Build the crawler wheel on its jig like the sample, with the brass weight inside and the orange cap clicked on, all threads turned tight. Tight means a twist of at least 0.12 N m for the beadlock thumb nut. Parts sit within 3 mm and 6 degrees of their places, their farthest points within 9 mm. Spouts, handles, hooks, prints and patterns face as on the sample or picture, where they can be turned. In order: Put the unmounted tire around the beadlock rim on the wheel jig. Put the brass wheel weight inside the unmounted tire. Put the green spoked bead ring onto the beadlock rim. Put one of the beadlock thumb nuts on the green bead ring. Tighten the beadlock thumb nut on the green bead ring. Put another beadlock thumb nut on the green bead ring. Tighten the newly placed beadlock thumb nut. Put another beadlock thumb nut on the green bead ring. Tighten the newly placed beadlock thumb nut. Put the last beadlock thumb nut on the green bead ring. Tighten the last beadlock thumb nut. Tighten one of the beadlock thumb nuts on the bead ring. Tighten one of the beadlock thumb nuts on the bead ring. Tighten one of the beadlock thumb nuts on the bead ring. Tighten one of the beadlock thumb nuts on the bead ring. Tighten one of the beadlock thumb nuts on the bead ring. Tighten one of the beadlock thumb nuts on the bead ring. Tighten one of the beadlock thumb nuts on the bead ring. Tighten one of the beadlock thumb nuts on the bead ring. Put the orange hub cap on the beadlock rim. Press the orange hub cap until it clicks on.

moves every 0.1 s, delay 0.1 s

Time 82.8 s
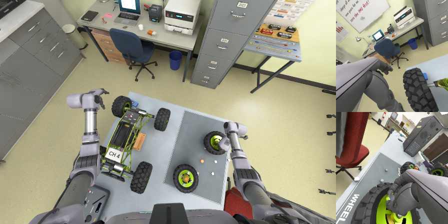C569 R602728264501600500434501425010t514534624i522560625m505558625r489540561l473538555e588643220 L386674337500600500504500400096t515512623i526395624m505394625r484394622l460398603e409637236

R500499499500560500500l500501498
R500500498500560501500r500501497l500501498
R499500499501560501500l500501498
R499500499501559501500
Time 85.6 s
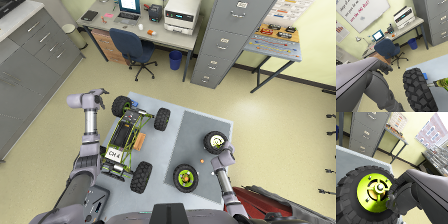C569 R601728264500600500575500566009t514534624i522560625m505558625r488542556l472540551e573644175 L386674337500600500504500400096t515512623i526395624m505394625r484394622l460398603e409637236

R499500502500500500500
hold
hold
R499500501500508500500
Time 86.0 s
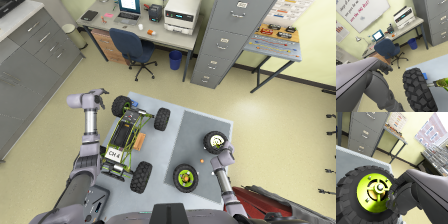C569 R607726263500600500575500566009t514534624i522560625m505558625r488542556l472540551e578642174 L393672337500600500504500400096t515512623i526395624m505394625r484394622l460398603e415635236

R499500502500517500500
R499500502500524500500
R499499502500527500500
R500500502500526500500
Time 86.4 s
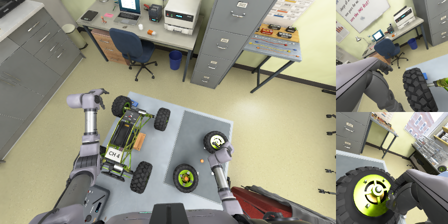C569 R607726263500600500591500541009t514534624i522560625m505558625r488542556l472540551e574645179 L393672337500600500504500400096t515512623i526395624m505394625r484394622l460398603e415635236

R500500502500522500500
R500499502500513500500
R499500501500506500500
hold
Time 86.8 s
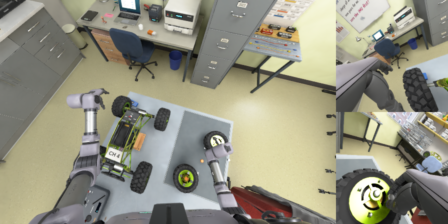C569 R601728264500600500598500521009t514534624i522560625m505558625r488542556l472540551e565648184 L386674337500600500504500400096t515512623i526395624m505394625r484394622l460398603e409637236

hold
R500500502500508500500
R500500502500517500500
R500499502500524500500
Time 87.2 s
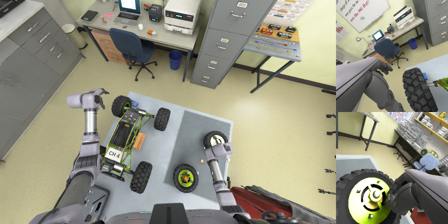C569 R607726263500600500600500510009t514534624i522560625m505558625r488542556l472540551e570647186 L393672337500600500504500400096t515512623i526395624m505394625r484394622l460398603e415635236

R500499502500527500500
R500500502500526500500
R500500502500522500500
R500499501500513500500
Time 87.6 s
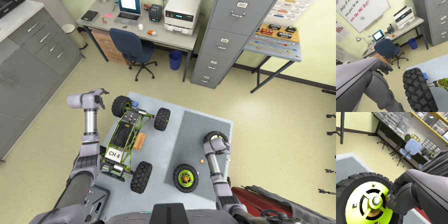C569 R601728264500600500597500475009t513535624i522560625m505558625r488542556l472540551e563650195 L386674337500600500504500400096t515512623i526395624m505394625r484394622l460398603e409637236

Rt506523490m500489495
hold
hold
R501500502500507500500
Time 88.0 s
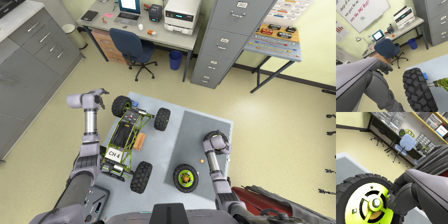C569 R601728264500600500596500471010t513535624i522560625m505558625r488542556l472540551e563651196 L386674337500600500504500400096t515512623i526395624m505394625r484394622l460398603e409637236

R501500502500513500500
R501499502500516500500t507523491
R501499501500515500500
R501499501500510500500
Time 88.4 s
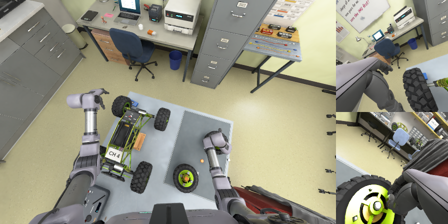C569 R601728264500600500589500454010t513534624i522560625m505559625r488542556l472540551e563651201 L386674337500600500504500400096t515512623i526395624m505394625r484394622l460398603e409637236

hold
hold
R500500501500494500500t505518494i499491497m500491497
R500500500500488500500t502506498i500497499m500497499
